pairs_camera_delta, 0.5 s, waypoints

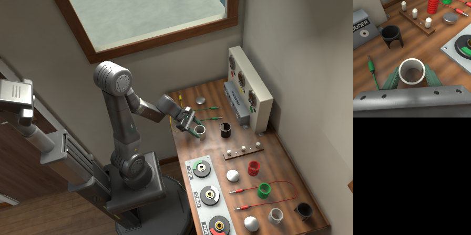R 117 67 1221, 74 59 32, -39 77 -51, 54. Camera 1940, -16 -60 -79

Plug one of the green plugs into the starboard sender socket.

position x=-4 y=-9 z=-10 grip=+13
